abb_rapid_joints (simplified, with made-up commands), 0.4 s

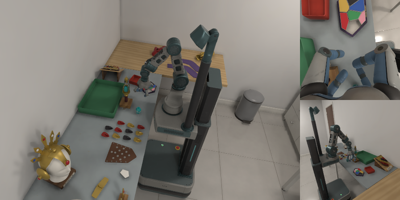R joints 98 -107 12 137 17 29 -124, 315 -208 857, 5 -25 -97, -57 79 -23, 57, tips 0 -35 157, 21 0 125, 0 41 157, -21 0 125. Torso joints 573. Base. Camera 102 1210 2034, 8 -75 -66, -98 -17 8
MoveAbsJ [97.7,-107.3,11.8,137.3,17.1,29.3,-124.3], v10, fine, tool0;
g_MoveTo 57.3;
Set_thumb [0.0,-35.0,157.2];
Set_index [20.8,0.0,124.6];
Set_middle [0.0,41.3,157.4];
Set_ring [-20.7,0.0,124.6];
Set_torso [573.3];
Set_base [0.0,0.0,0.0];

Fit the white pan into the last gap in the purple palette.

MoveAbsJ [107.2,-126.3,9.8,139.6,12.2,18.3,-104.7], v300, fine, tool0;
g_MoveTo 57.1;
Set_thumb [0.0,-34.9,157.3];
Set_index [20.8,0.0,124.5];
Set_middle [0.0,41.5,157.6];
Set_ring [-21.1,0.0,124.6];
Set_base [-0.1,0.0,0.0];
